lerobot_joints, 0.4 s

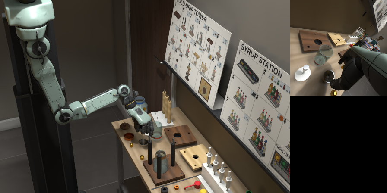R joints -96 5 96 -34 -85 63, 133 491 89, 1 0 -100, 86 51 1, 43, tips 20 13 148, 19 99 150, 8 52 90, -14 49 80. Torso joints 757. Base. Camera 1899 -165 1520, -79 30 -54, 36 93 -1
{"j1.pos": -96.2, "j2.pos": 4.9, "j3.pos": 96.3, "j4.pos": -33.9, "j5.pos": -84.9, "j6.pos": 63.4, "grip.pos": 38, "thumb_x.pos": 19.8, "thumb_y.pos": 13.2, "thumb_z.pos": 148.3, "index_x.pos": 19.4, "index_y.pos": 99.1, "index_z.pos": 150.0, "middle_x.pos": 7.7, "middle_y.pos": 52.3, "middle_z.pos": 89.6, "ring_x.pos": -13.5, "ring_y.pos": 48.6, "ring_z.pos": 79.8, "t1.pos": 756.6, "forward.pos": 0.0, "left.pos": 0.0, "turn_left.pos": 0.0}

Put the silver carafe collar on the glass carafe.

{"j1.pos": -96.6, "j2.pos": 4.8, "j3.pos": 92.8, "j4.pos": -33.8, "j5.pos": -82.0, "j6.pos": 66.0, "grip.pos": 38, "thumb_x.pos": 19.8, "thumb_y.pos": 12.9, "thumb_z.pos": 148.3, "index_x.pos": 19.4, "index_y.pos": 98.6, "index_z.pos": 150.0, "middle_x.pos": 7.4, "middle_y.pos": 52.9, "middle_z.pos": 89.2, "ring_x.pos": -13.6, "ring_y.pos": 49.0, "ring_z.pos": 79.3, "t1.pos": 756.6, "forward.pos": -0.1, "left.pos": 0.0, "turn_left.pos": 0.0}
